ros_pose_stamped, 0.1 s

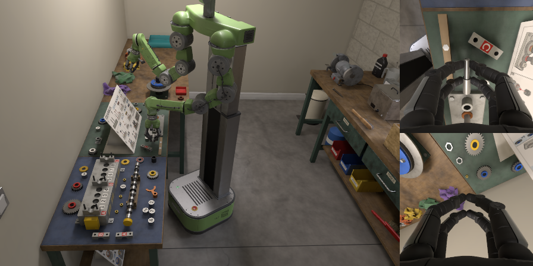R 281 -570 1116, 17 -33 -93, 88 47 0, 0, tips 18 -7 146, 18 6 146, -18 6 146, -18 -7 146. L 357 -73 854, 3 5 -100, 85 -53 0, 5, tips 19 11 145, 18 -10 146, -18 -12 146, -18 15 146. Base. Camera 991 1359 2023, -46 -67 -58, -84 54 5
right_pose: {position: {x: 0.2808, y: -0.5699, z: 1.1156}, orientation: {x: 0.507, y: 0.841, z: -0.099, w: 0.164}}
right_gripper: {position: 0.0000}
right_thumb: {thumb_x: 0.0185, thumb_y: -0.0067, thumb_z: 0.1463}
right_index: {index_x: 0.0184, index_y: 0.0064, index_z: 0.1461}
right_middle: {middle_x: -0.0184, middle_y: 0.0064, middle_z: 0.1459}
right_ring: {ring_x: -0.0184, ring_y: -0.0066, ring_z: 0.1459}
left_pose: {position: {x: 0.3572, y: -0.0729, z: 0.8543}, orientation: {x: -0.873, y: -0.487, z: -0.024, w: 0.013}}
left_gripper: {position: 0.0052}
left_thumb: {thumb_x: 0.0187, thumb_y: 0.0112, thumb_z: 0.1454}
left_index: {index_x: 0.0184, index_y: -0.0100, index_z: 0.1457}
left_middle: {middle_x: -0.0184, middle_y: -0.0122, middle_z: 0.1462}
left_ring: {ring_x: -0.0184, ring_y: 0.0149, ring_z: 0.1462}
base: {forward: 0.0000, left: 0.0000, turn_left: 0.000}

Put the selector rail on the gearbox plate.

right_pose: {position: {x: 0.2808, y: -0.5702, z: 1.1154}, orientation: {x: 0.507, y: 0.841, z: -0.099, w: 0.164}}
right_thumb: {thumb_x: 0.0184, thumb_y: -0.0045, thumb_z: 0.1448}
right_index: {index_x: 0.0184, index_y: 0.0022, index_z: 0.1440}
right_middle: {middle_x: -0.0184, middle_y: 0.0034, middle_z: 0.1441}
right_ring: {ring_x: -0.0184, ring_y: -0.0033, ring_z: 0.1441}
left_pose: {position: {x: 0.3547, y: -0.0761, z: 0.8681}, orientation: {x: -0.902, y: -0.422, z: -0.084, w: 0.038}}
left_gripper: {position: 0.0000}
left_thumb: {thumb_x: 0.0186, thumb_y: -0.0137, thumb_z: 0.1311}
left_index: {index_x: 0.0184, index_y: 0.0255, index_z: 0.1224}
left_middle: {middle_x: -0.0184, middle_y: 0.0251, middle_z: 0.1225}
left_ring: {ring_x: -0.0184, ring_y: -0.0231, ring_z: 0.1230}
base: {forward: 0.0002, left: 0.0001, turn_left: 0.000}
